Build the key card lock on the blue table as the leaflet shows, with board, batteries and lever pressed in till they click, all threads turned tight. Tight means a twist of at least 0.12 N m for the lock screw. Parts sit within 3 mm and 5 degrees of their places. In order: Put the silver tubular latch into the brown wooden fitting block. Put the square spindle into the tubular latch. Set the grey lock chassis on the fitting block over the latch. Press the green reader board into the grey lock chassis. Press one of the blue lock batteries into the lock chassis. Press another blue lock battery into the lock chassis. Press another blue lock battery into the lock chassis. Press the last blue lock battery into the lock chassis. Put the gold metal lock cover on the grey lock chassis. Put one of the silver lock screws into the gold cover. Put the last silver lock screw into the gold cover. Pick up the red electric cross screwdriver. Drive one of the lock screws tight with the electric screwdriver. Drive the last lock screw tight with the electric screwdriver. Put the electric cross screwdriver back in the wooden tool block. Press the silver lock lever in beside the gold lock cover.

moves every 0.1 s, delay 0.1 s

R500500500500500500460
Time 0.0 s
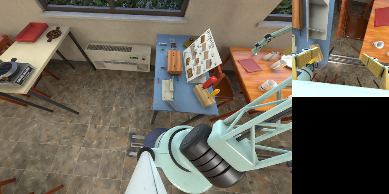C565 R693610375500600500600500495176e622462305

R494501506500502500460
R486503516500505500460
R476506528500509500460
R469508537500511500460
R465508542500513500460
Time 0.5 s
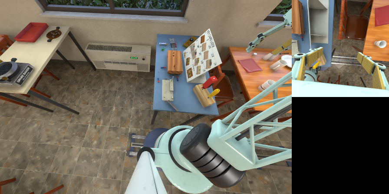C565 R686612383500600500599500485141e620463308

R463509543500513500460
R463509544501513500460
R463509544501513501460
R463508544501513501460
R463509544502513501460
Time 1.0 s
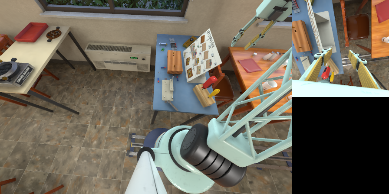C565 R667616406501600498592499462069e613467322

R463509543502514501468
R463509543502514501500
R463510544502513501500
R463509544502513500500
R463508544501513500500
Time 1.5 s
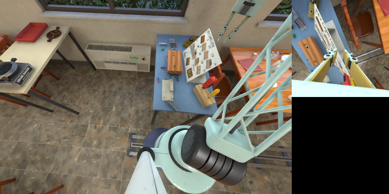C565 R647621428500600499580499440029e605474337

R463509545501514501500
R463510544502514501500
R463509543502513501500
R463508544502513501500
R464509544502513500500
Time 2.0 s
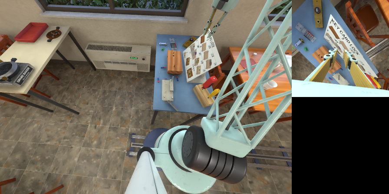C565 R627625451500600498563498422029e596484352

R463510544502513500500
R463509544502513500500
R463510544502514501500
R463509544502514501500
R463509544502513501500
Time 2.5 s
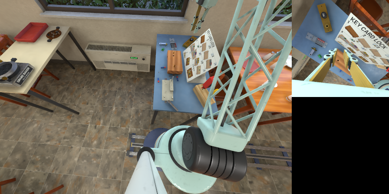C565 R606631476500600498539498408029e584501371

R464510544502513500500
R464510544502513500500
R463510544502514500500
R463510545502514501500
R463511544502513501500
